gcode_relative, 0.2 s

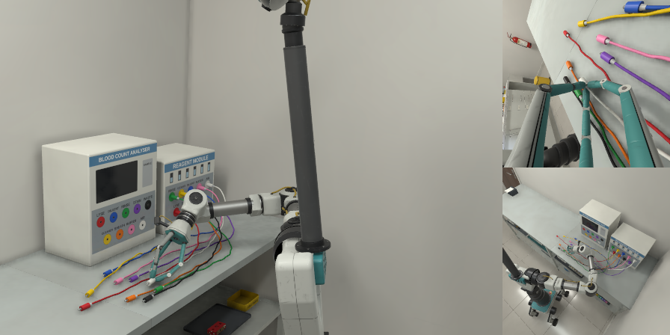R 513 -208 928, 22 76 -62, -17 -59 -79, 5, tips 0 -8 199, 8 5 200, -9 5 199. Base. Camera -2 1280 1660, 15 -96 -23, -98 -17 6

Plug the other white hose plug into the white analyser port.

G91 G1 X-0.3 Y-3.8 Z10.9 A0.0 B0.0 C0.0 S0.0
M100 (thumb) 0.0 1.4 -0.3
M100 (index) -1.2 -0.8 -0.8
M100 (middle) 2.0 -0.9 -1.0
